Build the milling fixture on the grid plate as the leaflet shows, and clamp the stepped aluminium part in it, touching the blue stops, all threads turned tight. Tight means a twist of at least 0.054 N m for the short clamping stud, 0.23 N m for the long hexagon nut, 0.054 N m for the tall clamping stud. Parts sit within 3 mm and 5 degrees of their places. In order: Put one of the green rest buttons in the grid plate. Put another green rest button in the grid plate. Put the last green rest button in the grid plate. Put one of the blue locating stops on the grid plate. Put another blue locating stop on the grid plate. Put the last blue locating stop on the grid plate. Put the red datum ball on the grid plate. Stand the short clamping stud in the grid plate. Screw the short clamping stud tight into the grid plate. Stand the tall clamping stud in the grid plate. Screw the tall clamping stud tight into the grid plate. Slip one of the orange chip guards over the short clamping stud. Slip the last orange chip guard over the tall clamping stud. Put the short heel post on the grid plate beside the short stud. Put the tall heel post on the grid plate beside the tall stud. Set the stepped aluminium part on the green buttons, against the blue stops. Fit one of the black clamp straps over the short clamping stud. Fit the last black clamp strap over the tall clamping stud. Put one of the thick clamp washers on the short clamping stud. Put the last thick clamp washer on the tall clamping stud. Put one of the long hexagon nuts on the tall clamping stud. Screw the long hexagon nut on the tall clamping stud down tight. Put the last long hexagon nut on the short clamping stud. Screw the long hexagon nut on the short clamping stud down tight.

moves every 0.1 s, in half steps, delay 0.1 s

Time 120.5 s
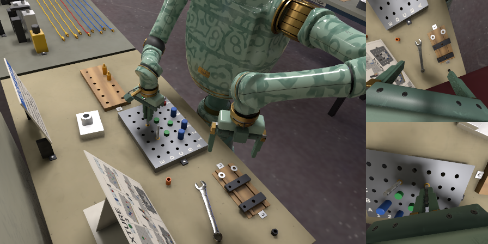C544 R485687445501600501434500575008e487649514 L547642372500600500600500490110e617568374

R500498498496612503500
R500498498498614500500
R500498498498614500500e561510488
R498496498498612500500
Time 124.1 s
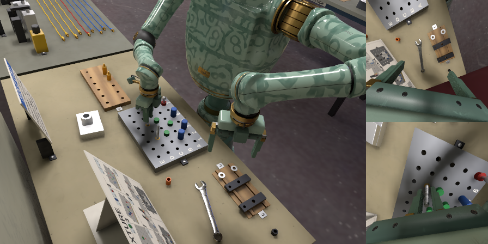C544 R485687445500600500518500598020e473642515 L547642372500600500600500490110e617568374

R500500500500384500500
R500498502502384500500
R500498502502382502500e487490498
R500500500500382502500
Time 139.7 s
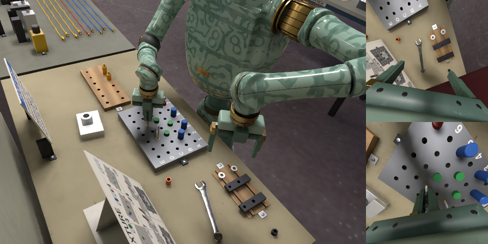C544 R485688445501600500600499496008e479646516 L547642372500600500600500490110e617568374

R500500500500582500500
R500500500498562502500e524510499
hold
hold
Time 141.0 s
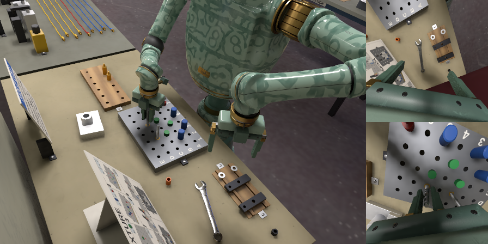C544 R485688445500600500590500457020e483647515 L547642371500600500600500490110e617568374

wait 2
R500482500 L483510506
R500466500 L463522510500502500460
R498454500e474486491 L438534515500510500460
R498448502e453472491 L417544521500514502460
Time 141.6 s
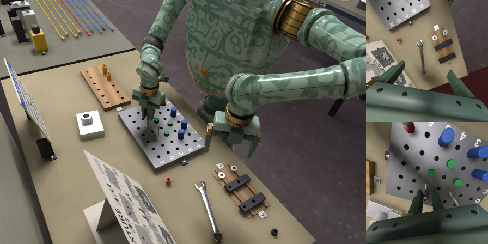C544 R485683445500600500590500457020e481646514 L542646373500600500599500489077e608569372

R495446505e439462492 L407550523500518502464
R488448513e430454498 L407552523500522500500
R466454535e411444524 L413562524500524500500
R441460559e403436556 L420570520498524502500
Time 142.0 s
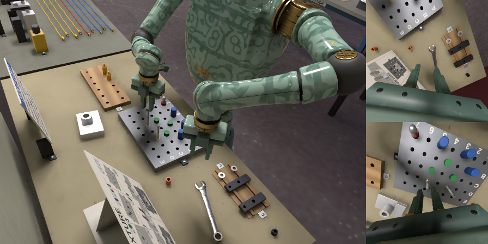C544 R483671446500600500590500457020e465636516 L522657378501600501597499474034e585574371

R422468577e425450581 L432582518499522504500
R415476585e451468592 L446590515498520502500
R414486587e470478596 L463600510498518502500
R413492585e483482595 L475600507500514502500
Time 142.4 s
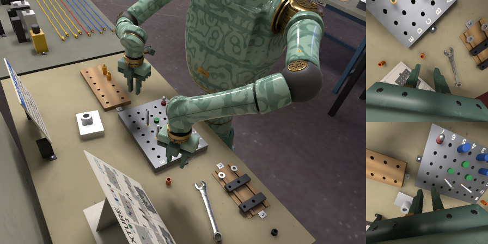C544 R466665463500600499590500457020e454628535 L508676382501600500591499459034e569587376

R413498585502500500500e492482593 L488580502500508502500
R413504585e499484588 L496554501
R415510585e508488580 L500528500
R422518577e512492567
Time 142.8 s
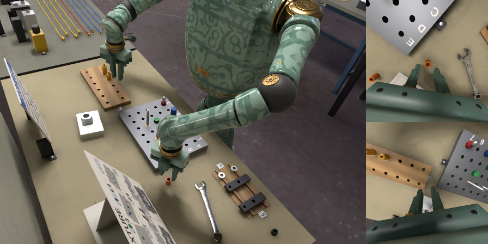C544 R447665482500600499590499457020e454625554 L506692382500600501589500455034e565596379

R444524554e513498544
R468526531e513504522
R487514515e508504509
R497504505
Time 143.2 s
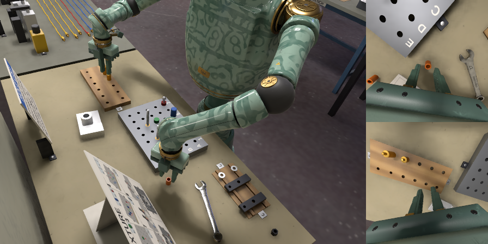C544 R436670492500600500590499457020e456625561 L506692382500600500589500455034e566596379

hold
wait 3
R502500500
hold
R502500500
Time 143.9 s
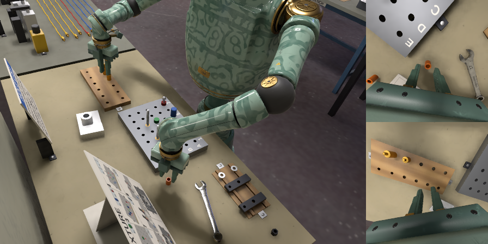C544 R436670492500600500590500457020e456626561 L506692382500600500589500455034e566596379

hold
R502498500
hold
L502506502
L505518503
L505528503
L502530502
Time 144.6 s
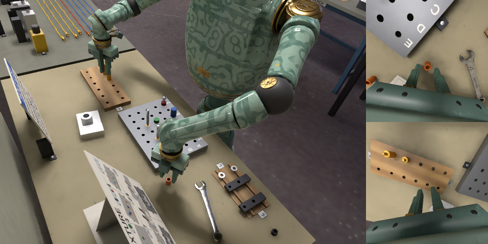C544 R436670492500600500590500457020e456626561 L506695382500600500589500455034e565598380

L502524500
hold
hold
L500500500498500500474
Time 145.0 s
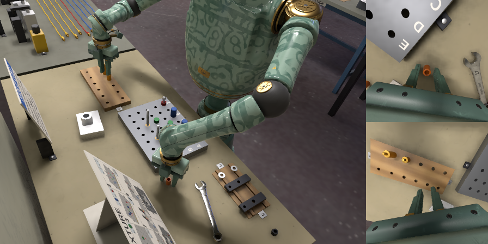C544 R436670492500600500590500457020e456626561 L506699382500600500589500455034e565601380

L500500500
hold
hold
hold
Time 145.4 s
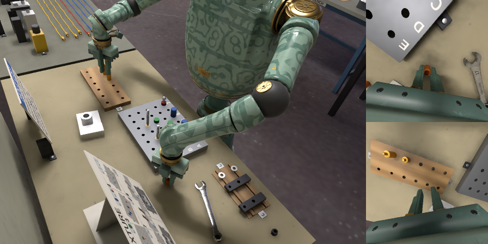C544 R436670492500600500590500457020e456626561 L506699382500600500589500455015e565601381

hold
L500480502
L499458506500502500500
L493430524502508500500
L487412546502512500500
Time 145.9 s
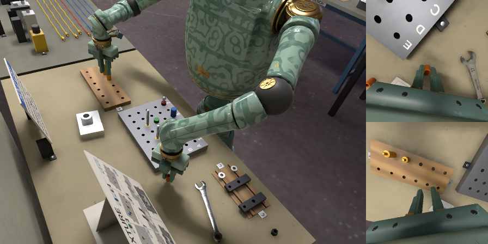C544 R436670492500600500590500457020e456626561 L506690385499600500588501453015e566595378

L479410568500516498500
L475420587500518498500
L469434600502518500500
L469448606502518500500
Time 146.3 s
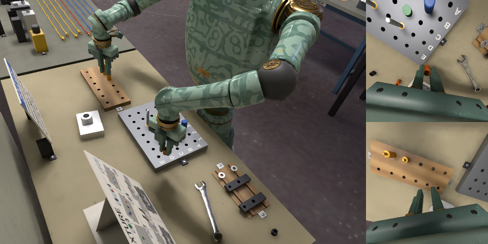C544 R436670492500600500590500457020e456626561 L500673402499600500581500442015e560583379

L467462609500518500500
L467476607500516500500
L474498585
L483518557
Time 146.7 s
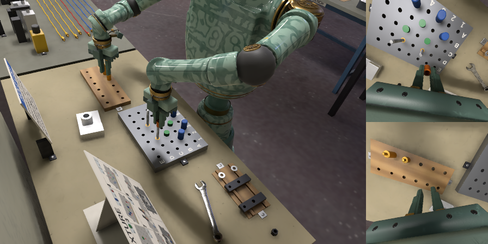C544 R436670492500600500590500457020e456626561 L494668424500600499575499434015e548581387

L491528528
L500528508
L502516500
hold
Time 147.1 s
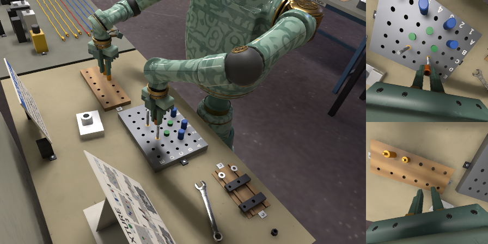C544 R436670492500600500590500457020e456626561 L493673428500600500575500434015e545585390

L500500500500502500500
hold
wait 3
L504500499
L506500499
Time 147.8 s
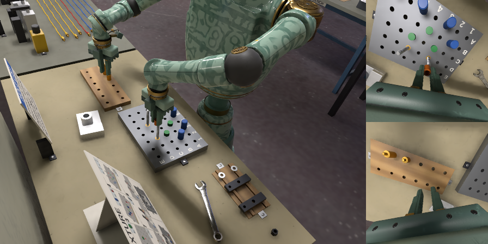C544 R436670492500600500590500457020e456626561 L493673428500600500574500433015e545585390

L506500501
L504500501
L504500499
L504500499
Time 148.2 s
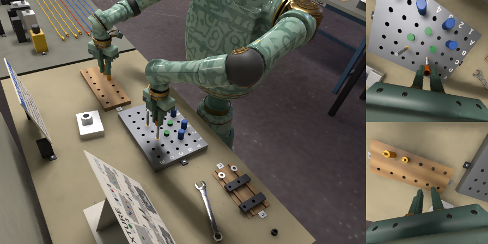C544 R436670492500600500590500457020e456626561 L494674428500600500574500433015e546585389

L502504500
L500508502
L500510502
L500508500
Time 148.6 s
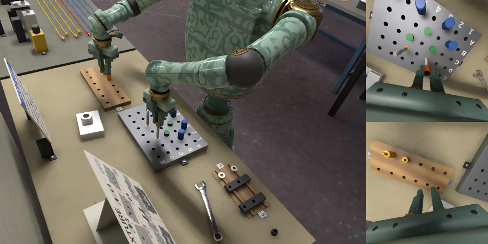C544 R436670492500600500590500457020e456626561 L494675428500600500574500433015e546587390

L502504500
hold
hold
hold
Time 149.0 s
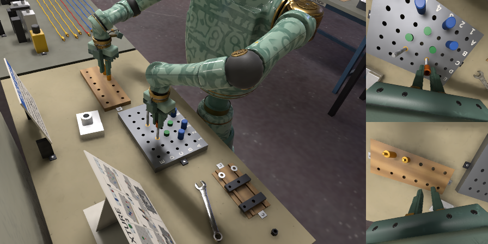C544 R436670492500600500590500457020e456626561 L494676428500600500574500433015e546587390

hold
L500514500
L500528500
L500540502
L500546500
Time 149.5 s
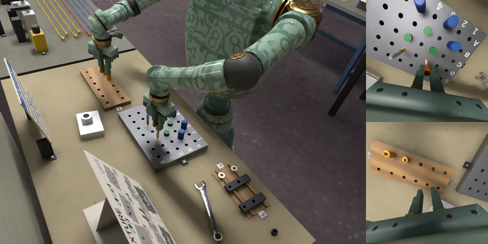C544 R436670492500600500590500457020e456626561 L494681428500600500575500433015e545591391

L502546500
L502540502
L500530500
L500520500
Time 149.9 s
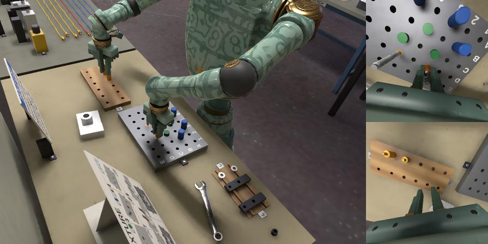C544 R436670492500600500590500457020e456626561 L494690428500600500574500433015e545597393

L502510500
L502502500500500500512
hold
L500500500
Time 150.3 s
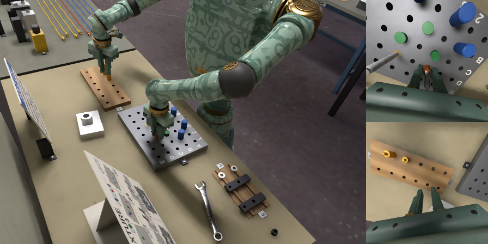C544 R436670492500600500590500457020e456626561 L494692428500600500574500433027e545598393

hold
hold
hold
L500482500
L500466500
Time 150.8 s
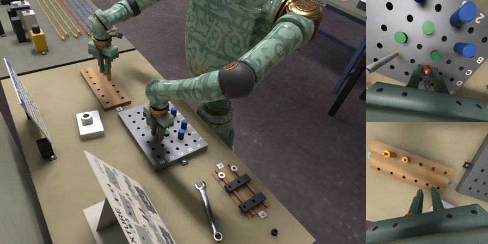C544 R436670492500600500590500457020e456626561 L494692428500600500574500433027e545597393

L502456502
L500450500
L500446500
L498446498
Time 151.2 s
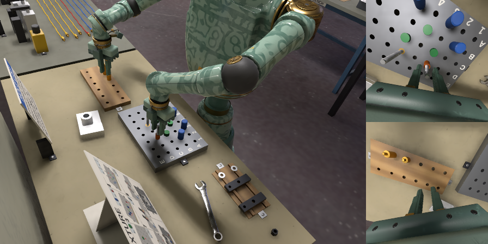C544 R436670492500600500590500457020e456626561 L494682428500600500574500433027e545589390

L489454484496498503500
L476464462493496506506
L454480434484492513500
L437496409475486519500
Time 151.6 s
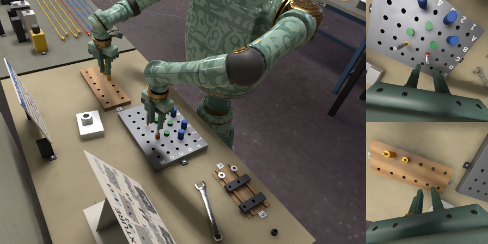C544 R436670492500600500590500457020e456626561 L490672422496600496576500435033e546584389

R500500500 L430508398466484525500
L429516394462482526500
L430526398460482526500
L433536401462482524500
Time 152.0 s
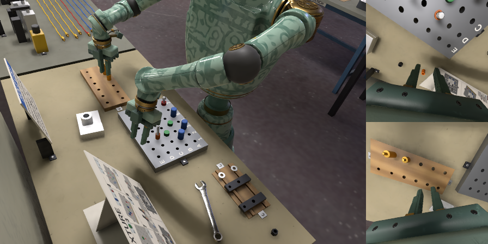C544 R436670492500600500590500457020e456626561 L475675399481594471584500445033e542587394

L441550412468486521500
L450560426473490516500
L471554457484494509500
L489540484
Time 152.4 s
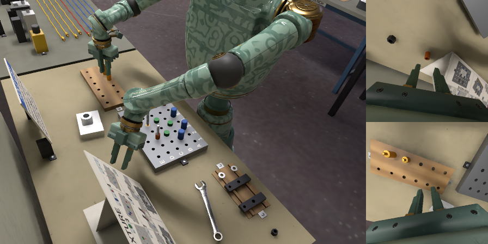C544 R436671492500600500590500457020e456626561 L463686382475582449589500454033e536601404

L497524496
hold
L500500500
hold
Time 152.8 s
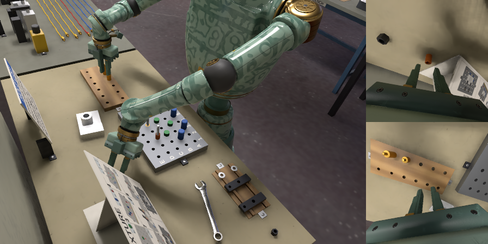C544 R436670492500600500590500457020e456626561 L462691381474582448589500455033e536604406

hold
L500514502
L502530502
L503536504
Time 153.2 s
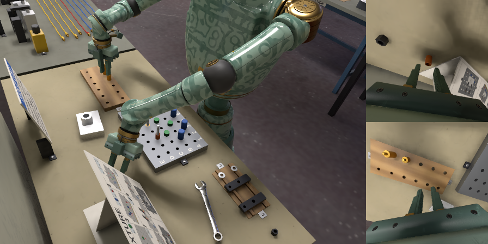C544 R436670492500600500590500457020e456626561 L462694381474582448589500455033e536607408

L500532502
L500520502
L500506500
hold
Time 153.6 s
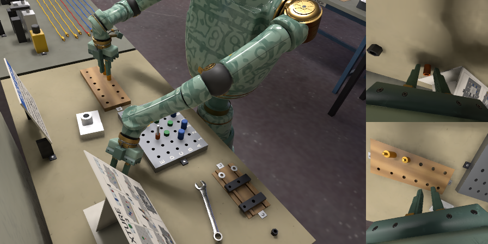C544 R436670492500600500590500457020e456626561 L462699381474582448589500455033e536612412

hold
L500498500500500500474
hold
hold
hold
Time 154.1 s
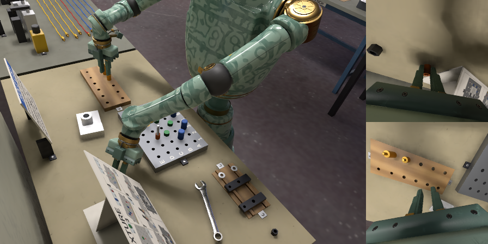C544 R436670492500600500590500457020e456626561 L462698381474582448589500455016e536612413

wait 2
L502480502
L504456507500502500500
L510428531500506500500
L519410555500508500500e509412443
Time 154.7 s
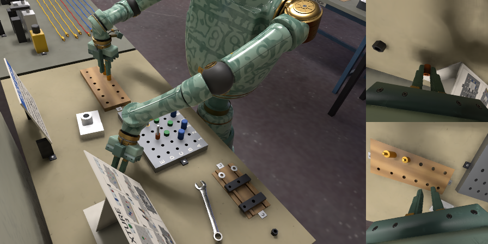C544 R436671492500600500590500457020e456626561 L462692383473581449588500453016e536602405

L528412578500510498500
L532424596502514498500
L534438605502516498500
L535448611500516498500
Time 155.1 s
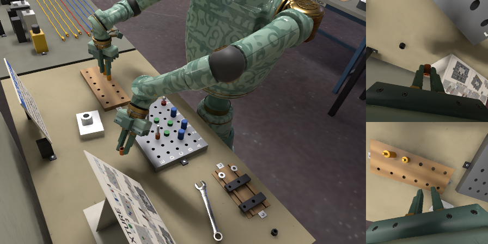C544 R436670492500600500590500457020e456626561 L468674401468581452583500445016e537585399

L538458615500514500500
L538464619500514500500
L539474621500512498500
L538484617500510498500
